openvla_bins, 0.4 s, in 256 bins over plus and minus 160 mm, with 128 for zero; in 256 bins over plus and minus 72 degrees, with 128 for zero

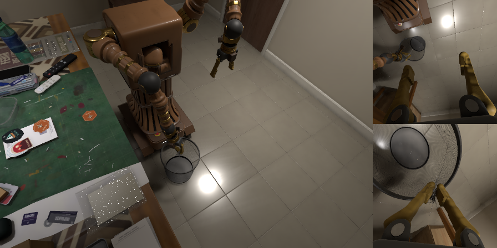R -37 166 1158, 29 69 66, 84 15 -52, 2. L 175 -262 932, -6 55 83, 85 -41 33, 100. Camera 1428, 6 -55 -83

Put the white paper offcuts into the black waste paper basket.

126 164 182 125 138 129 10 128 128 128 128 128 128 255
